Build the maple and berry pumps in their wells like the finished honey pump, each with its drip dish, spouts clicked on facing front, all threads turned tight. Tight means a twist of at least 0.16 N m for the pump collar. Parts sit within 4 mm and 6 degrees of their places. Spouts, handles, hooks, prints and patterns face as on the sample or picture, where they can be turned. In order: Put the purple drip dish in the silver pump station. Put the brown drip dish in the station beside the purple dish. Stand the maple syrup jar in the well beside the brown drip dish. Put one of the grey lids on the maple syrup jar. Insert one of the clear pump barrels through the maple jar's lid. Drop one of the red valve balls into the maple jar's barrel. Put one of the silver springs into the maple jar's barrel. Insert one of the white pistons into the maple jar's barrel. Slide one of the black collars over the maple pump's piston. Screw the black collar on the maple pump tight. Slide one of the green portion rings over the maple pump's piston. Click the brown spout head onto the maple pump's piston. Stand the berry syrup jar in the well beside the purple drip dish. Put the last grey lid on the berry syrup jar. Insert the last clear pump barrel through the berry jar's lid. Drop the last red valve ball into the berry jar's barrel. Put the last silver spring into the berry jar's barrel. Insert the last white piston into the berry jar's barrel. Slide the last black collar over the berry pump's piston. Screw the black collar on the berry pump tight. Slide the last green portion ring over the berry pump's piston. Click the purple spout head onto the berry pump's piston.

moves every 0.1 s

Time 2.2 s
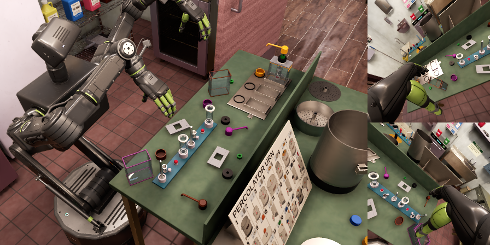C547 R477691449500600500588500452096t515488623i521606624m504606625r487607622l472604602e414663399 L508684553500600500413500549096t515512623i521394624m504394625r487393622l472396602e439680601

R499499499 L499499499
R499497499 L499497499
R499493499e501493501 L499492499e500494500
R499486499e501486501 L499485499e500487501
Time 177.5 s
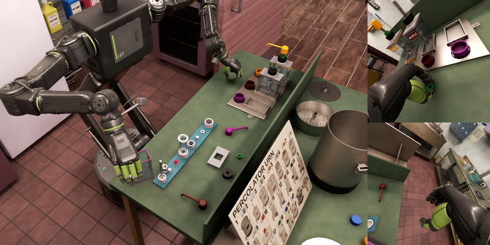C547 R459702392500600500546500411050t515514624i521579625m504580625r488580622l473582609e373664431 L561762572502600500402502518014t515469624i524441625m506440625r490460559l479460554e523679644

L499469500
L500459500r500499499l500499499
L500453500
L502451499
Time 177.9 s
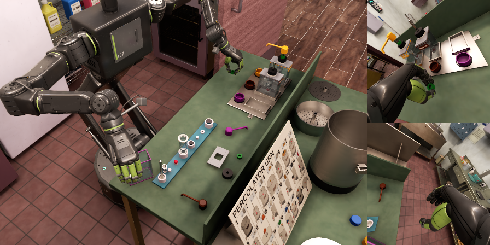C547 R459702392500600500546500411050t515514624i521579625m504580625r488580622l473582609e373664431 L561745572502600500402502518014t515469624i524441625m506440625r490459558l479459552e519675649

L505451497t500492498r499499499
L513454492t500493498
L524461485500501500500
L533469480500502501500
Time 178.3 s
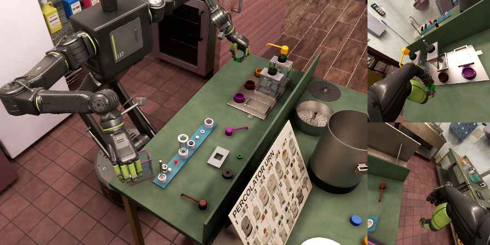C547 R458702392500600500546500411050t515514624i521579625m504580625r488580622l473582609e373664431 L567726568502600500402502518014t515469624i524441625m506440625r490458557l478458552e520674647

L537475478500503501500
L539478477
L540480477500502499500e523500471
L538481478500502499500e521497471
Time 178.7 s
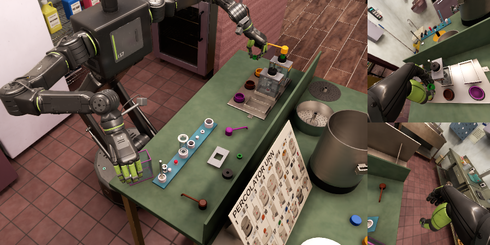C547 R459702391500600500546500411050t515514624i521579625m504580625r488580622l473582609e373663431 L584716558501600500402501522014t515469624i524441625m506440625r490458557l478458552e531675635

L536481479500502499500t501491498
L532484481500502499500t501490497i499504498m500505498r500499499l500500499
L526486485i499505498
L519490490500501499500
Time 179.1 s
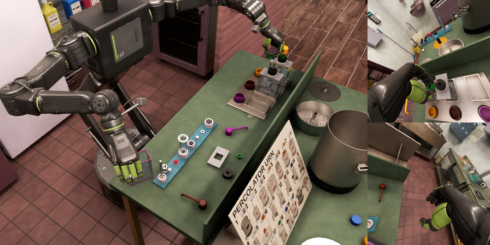C547 R459702391500600500546500411050t515514624i521579625m504580625r488580622l473582609e373664431 L598709550501600500403501525014t515469624i524441625m506440625r490457557l478458551e538675623

L511493494t500492498i499504499
L505496497t500493498i500503499m500504498
hold
Ll501500501
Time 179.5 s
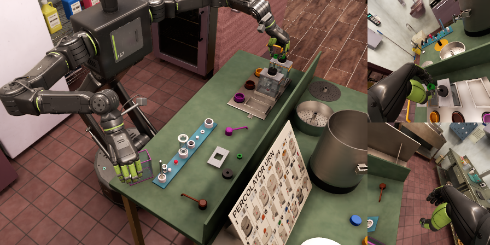C547 R459702392500600500546500411050t515514624i521579625m504580625r488580622l473582609e373664431 L602708548501600500403501525014t515469624i524441625m506440625r490457557l478458551e539674620

L499499500m500504499r500500501
hold
hold
hold
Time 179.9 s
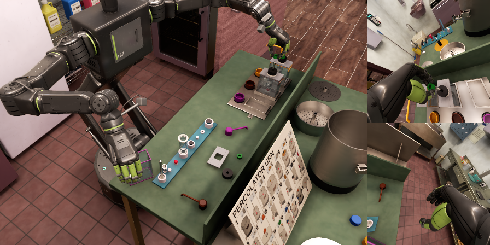C547 R459702391500600500546500411050t515514624i521579625m504580625r488580622l473582609e373664431 L602708548501600500403501525014t515469624i524441625m506439626r490457558l479458552e539674620

hold
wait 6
L499501500500501499500
L499503500501502499500
L499503499502502498500t502493498m500505498
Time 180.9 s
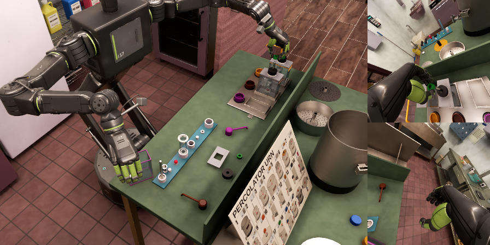C547 R459702392500600500546500411050t515514624i521579625m504580625r488580622l473582609e373664431 L602709548502600501404502527014t515469624i524441625m506439626r490457558l479458552e539675620

L500503499
L499504499501501499500
L499504500501501499500
L499504500
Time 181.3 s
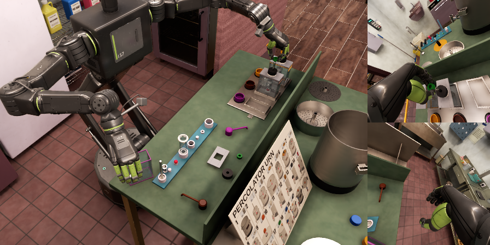C547 R459702392500600500546500411050t515514624i521579625m504580625r488580622l473582609e373664431 L602711547504600503404503529014t516469624i524441625m507440625r490457558l479458552e539675620

L499504501
L499504501
L499504501
L499504500
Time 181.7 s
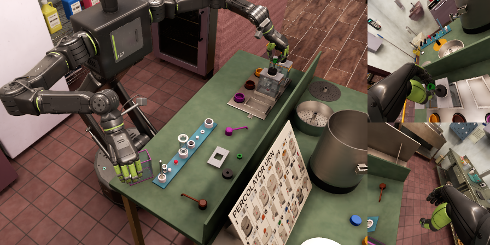C547 R459702392500600500546500411050t515514624i521579625m504580625r488580622l473582609e373664431 L602713547504600503404503528014t516469624i524441625m507440625r490457558l479458552e539676620

L499503500
L499502500
L499501501
hold
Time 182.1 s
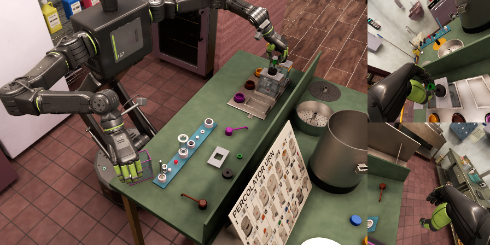C547 R459702392500600500546500411050t515514624i521579625m504580625r488580622l473582609e373664431 L602714547504600503404503529014t516469624i524441625m507440625r490457558l479458552e539676620

Lt500493498
hold
hold
L500502500
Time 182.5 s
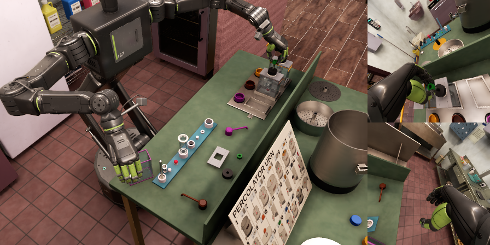C547 R459702392500600500546500411050t515514624i521579625m504580625r488580622l473582609e373664431 L602714547504600503404503528014t516469624i524441625m507440625r490457558l479458552e539676620

L500504500
L499506501500501500500
L499507501
L499508501
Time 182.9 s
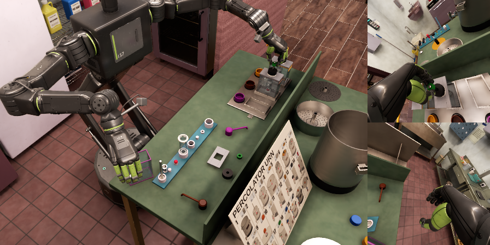C547 R459702392500600500546500411050t515514624i521579625m504580625r488580622l473582609e373664431 L602717547504600503404503529014t516469624i524441625m507440625r490457558l479458552e539677620

L499507501500501500500
L499507501
L499507500
L499507500
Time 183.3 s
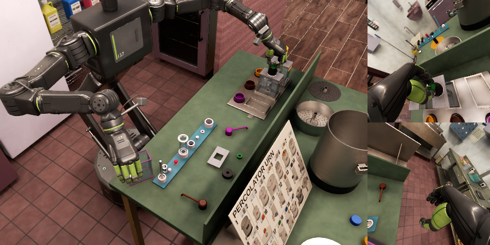C547 R459702392500600500546500411050t515514624i521579625m504580625r488580622l473582609e373664431 L602721547504600503405503530014t516469624i524441625m507440625r490457558l479458552e539678621

L499507501500501500500
L499506501
L499505501
hold
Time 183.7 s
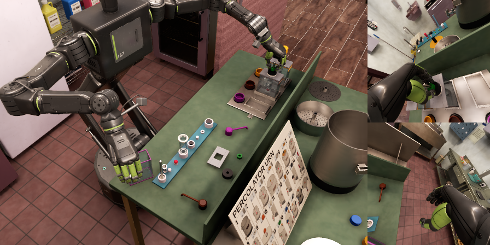C547 R459702392500600500546500411050t515514624i521579625m504580625r488580622l473582609e373664431 L602724547504600503405503531014t516469624i524441625m507440625r490457558l479458552e538679621

L499500500
hold
hold
Lt500495499i499502500m500503499
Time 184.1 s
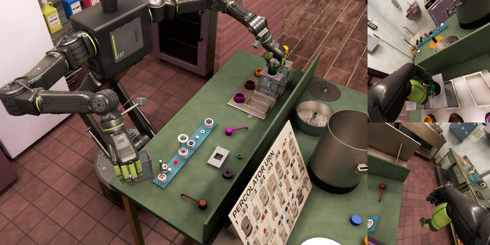C547 R459702392500600500546500411050t515514624i521579625m504580625r488580622l473582609e373664431 L602724547504600503405503531014t515469624i524441625m507440625r490457558l479458552e538679621

Lt500498500i500501500m500501500
Lt500501500i500499500m500499500
Lt500503500i500497500m500497500
Lt500505500i500494500m500495500
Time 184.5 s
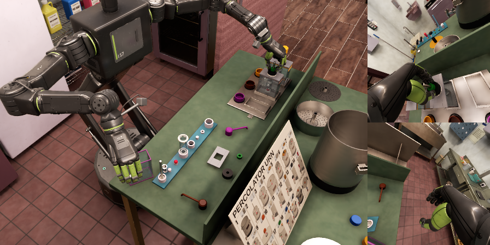C547 R459702391500600500546500411050t515514624i521579625m504580625r488580622l473582609e373664431 L602724547504600503405503531019t515472624i524439625m507438626r490457558l479458552e538679621

Lt500508500i500490500m500490500r500500502l500501502
Lt500504500r500502506l501503503
Lm500495499l500501503
Lr500500503
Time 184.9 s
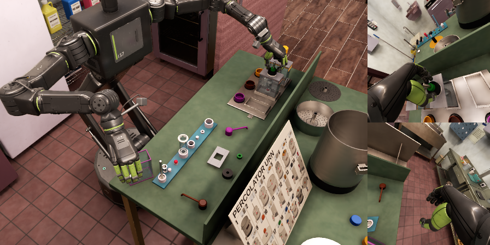C547 R459702392500600500546500411050t515514624i521579625m504580625r488580622l473582609e373664431 L602724547504600503405503531032t515477624i524430625m507429625r490459562l479461555e538679621

Lr500500502l500500502
L500498501r500500502
L500492501l500500502
L498485500l500500502
L492475495499502500500r500501501e501489500
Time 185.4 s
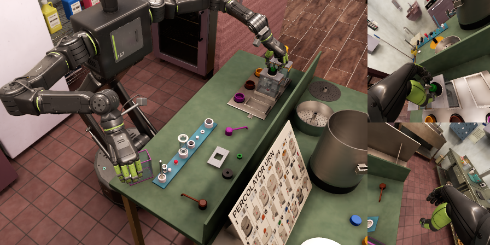C547 R459702392500600500546500411050t515514624i521579625m504580625r488580622l473582609e373664431 L602721547504600503405503531032t515477624i524430625m507429625r490459565l478460558e538679621

L484466489499505500500t500507500i500493500m500494500e502487497
L475463482500507501500t500509500i500491500m500491500l501500501
L469465476499508502500
L466471474499509502500
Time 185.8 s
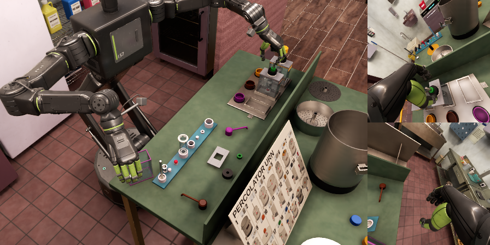C547 R459702392500600500546500411050t515514624i521579625m504580625r488580622l473582609e373664431 L592707540503600501408502540048t515484624i524422625m507421625r490460566l479460559e539674619

L466475474499509501500
L469481477499508501500
L475489482499506502500
L484498489499504501500
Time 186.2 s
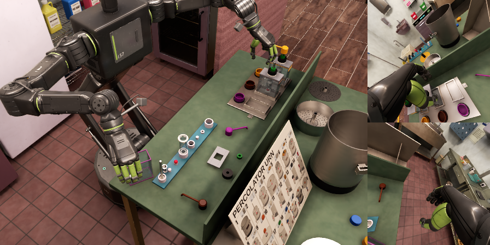C547 R459702391500600500546500411050t515514624i521579625m504580625r488580622l473582609e373664431 L579699529502600500414501550050t515485624i524421625m507420625r490460566l479460559e541672615

L492503495
L497503499500501501500
hold
hold
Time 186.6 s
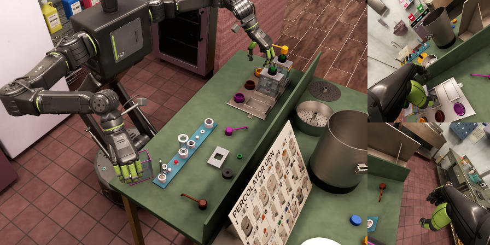C547 R459702391500600500546500411050t515514624i521579625m504580625r488580622l473582609e373664431 L577700528501600500415501552050t515485624i524421625m507420625r490460566l479460559e541672614

hold
B503497498
B510490491
B521479482
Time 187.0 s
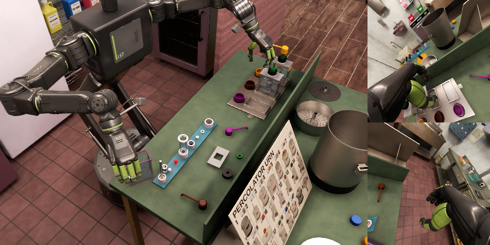C547 R457701390500600499545499411050t515514624i521579625m504580625r488580622l473582609e372664429 L577700525501600499415501553050t515485624i524421625m507420625r490460566l479460559e542672610

B530469473
B537461468
L499500494 B540458465
B539460466
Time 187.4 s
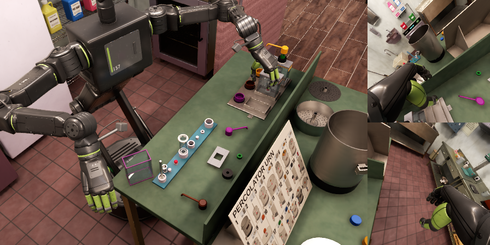C547 R442703364500600500537500407050t515514624i521579625m504580625r488580622l473582609e361664413 L574701487501600500421501561050t515485624i524421625m507420625r490460566l479460559e547672577

B534465470
B526473477
B516483485
hold
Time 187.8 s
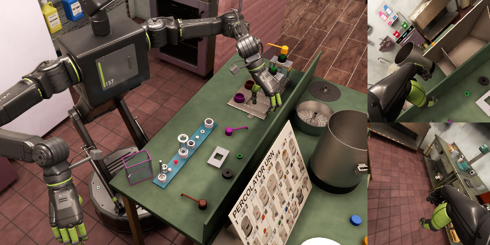C547 R429703346500600500531500405050t515514624i521579625m504580625r488580622l473582609e351664400 L570701460501600500425500566050t515485624i524421625m507420625r490460566l479460559e549672552

hold
L501500504499500500500
hold
hold
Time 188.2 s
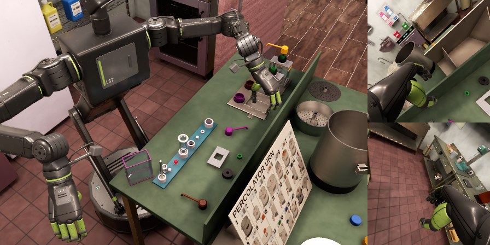C547 R429701348500600499530499405050t515514624i521579625m504580625r488580622l473582609e351664401 L570700461501600499425501566050t515485624i524421625m507420625r490460566l479460559e549673552

hold
hold
hold
hold
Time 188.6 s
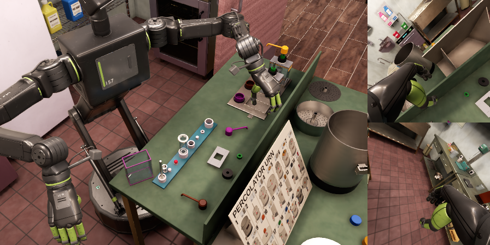C547 R429703346500600500530500405050t515514624i521579625m504580625r488580622l473582609e351664400 L569701459501600499425501566050t515485624i524421625m507420625r490460566l479460559e549673551

hold
L496501497500501500500t500498500i500501500
L491504490500503500500t500499500m500501500
L484507482500506500500
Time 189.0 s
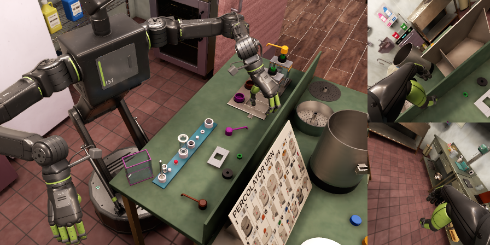C547 R429702346500600500530500405050t515514624i521579625m504580625r488580622l473582609e351664400 L568702458501600499426501568049t515484624i524422625m507420625r490460566l479460559e549673549

L477510475500508500500
L471513469500510500500
L468514465500511500500
L468515464500511500500e499504468
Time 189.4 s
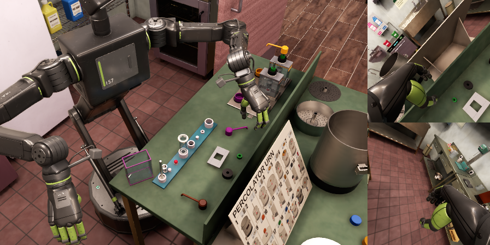C547 R429702346500600500530500405050t515514624i521579625m504580625r488580622l473582609e351664400 L557707444501600500437501578048t515484624i524422625m507421625r490460566l479460559e550675538

L468515465499511500500
L468514465499511500500
L467514465500511500500
L467515465500511500500
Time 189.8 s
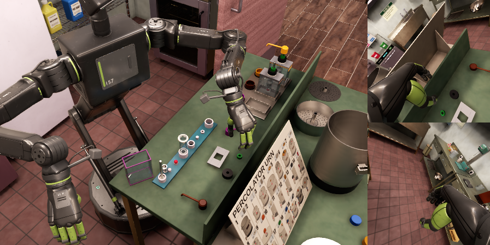C547 R429702346500600500530500405050t515514624i521579625m504580625r488580622l473582609e351664400 L543714428500600500451500587048t515484624i524422625m507421625r490460566l479460559e548678524

L468515465499511500500
L469515465499511500500e488507466
L469515465499511499500e486505466
L469516465499511499500e484507467
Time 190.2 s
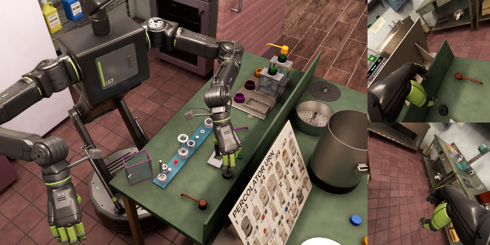C547 R429702346500600500530500405050t515514624i521579625m504580625r488580622l473582609e351664400 L529721411501600499466501594048t515484624i524422625m507421625r490460566l479460559e543681508

L469520467499511500500e482510467
L472526470500510500500
L477533475500508500500
L486538484499505500500
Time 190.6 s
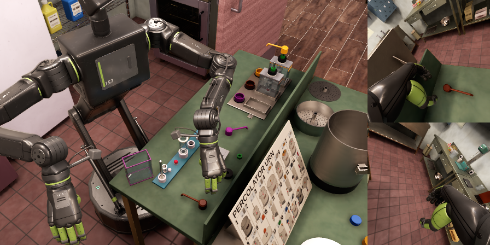C547 R428702346500600500530500405050t515514624i521579625m504580625r488580622l473582609e351664400 L517733397501600500481500598048t515484624i524422625m507421625r490460566l479460559e535687495

L493541494
L498536500499501500500
L500529501
L501519501
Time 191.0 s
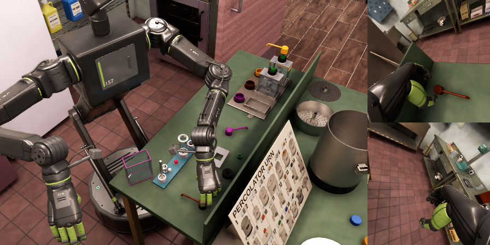C547 R429702346500600500530500405050t515514624i521579625m504580625r488580622l473582609e351664400 L515749395501600499483501599048t515484624i524422625m507421625r490460566l479460559e531695494

L500511502
L500504502
hold
hold
hold
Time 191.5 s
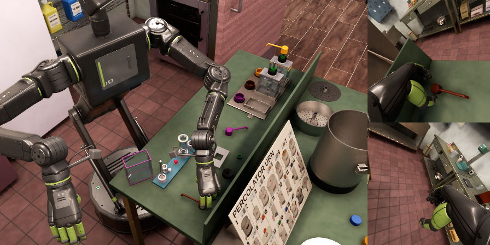C547 R429702346500600500530500405050t515514624i521579625m504580625r488580622l473582609e351664400 L515752395501600499483501599048t515485624i524422625m507421625r490460566l479460559e531697494

hold
L500505501t500497500i499501500
L501511501499500499500t501487498i499506499m499506499r500500498l500500499e497504498
L500514501t500497500i500501500m500501500r500500501l500501500e497504499
